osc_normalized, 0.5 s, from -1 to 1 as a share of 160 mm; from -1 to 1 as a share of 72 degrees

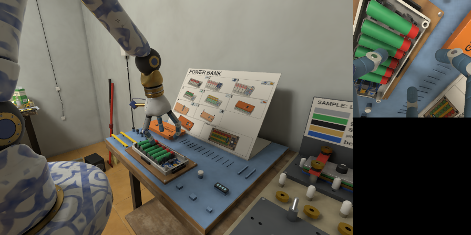R 436 146 927, 17 3 -98, 97 17 17, 74, tips 0 -46 147, 39 22 146, -39 23 146. Base. Camera 197 -349 1184, 48 81 -33, 86 -51 -1

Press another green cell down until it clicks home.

[-0.021, 0.111, -0.061, 0.000, 0.000, 0.000, -0.05, 0.000, 0.006, 0.001, 0.000, 0.000, 0.000, 0.000, 0.000, 0.000, 0.000, 0.000, 0.000]
